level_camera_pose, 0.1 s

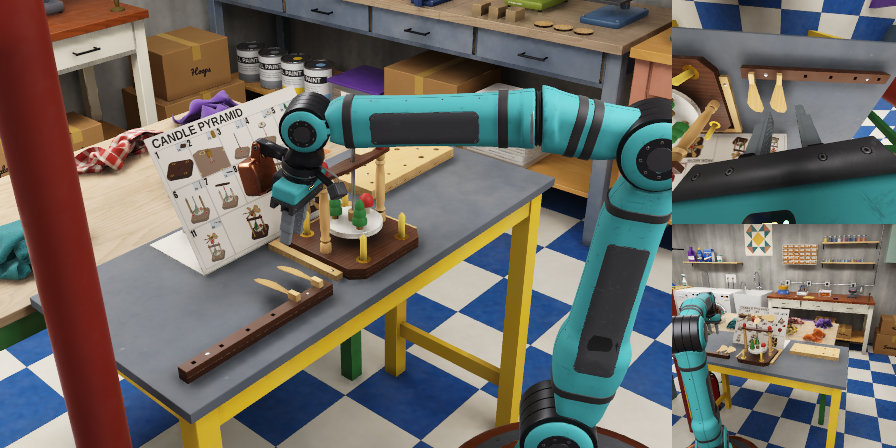R -101 727 1291, -18 98 9, -45 0 -89, 31. Base. Camera 904, -1 48 88, 100 3 0
R475682573482598509455500411031 B500500500

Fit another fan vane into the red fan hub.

R475695573483598512441500420031
